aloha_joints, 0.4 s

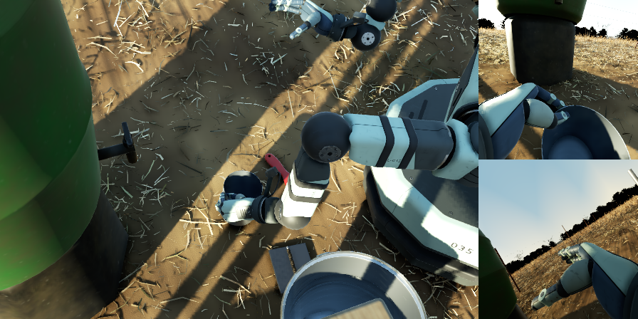R joints 130 14 48 122 14 82 50, 545 24 461, 62 78 4, 75 -61 25, 81, tips 13 -10 103, 18 89 104, 3 90 105, -11 90 102. L joints 106 24 -15 103 -43 52 25, 550 324 119, 60 -52 -61, -65 -76 0, 0, tips 13 -33 104, 19 -42 105, 4 -43 105, -11 -41 103. Torso joints 16. Camera 246 921 1194, 24 -54 -81, -90 -43 2
[1.850, 0.410, -0.262, 1.791, -0.746, 0.905, 0.436, 0.00, 0.013, -0.033, 0.104, 0.019, -0.042, 0.105, 0.004, -0.043, 0.105, -0.011, -0.041, 0.103, 2.263, 0.245, 0.829, 2.134, 0.249, 1.424, 0.873, 1.00, 0.013, -0.010, 0.103, 0.018, 0.089, 0.104, 0.003, 0.090, 0.105, -0.011, 0.090, 0.102, 0.016]

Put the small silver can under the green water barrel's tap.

[1.929, 0.409, -0.292, 1.851, -0.748, 0.885, 0.427, 0.00, 0.018, -0.065, 0.085, 0.016, -0.021, 0.094, 0.004, -0.031, 0.098, -0.009, -0.033, 0.099, 2.263, 0.245, 0.830, 2.134, 0.249, 1.424, 0.873, 1.00, 0.013, -0.010, 0.103, 0.018, 0.089, 0.104, 0.003, 0.090, 0.105, -0.011, 0.090, 0.102, 0.016]
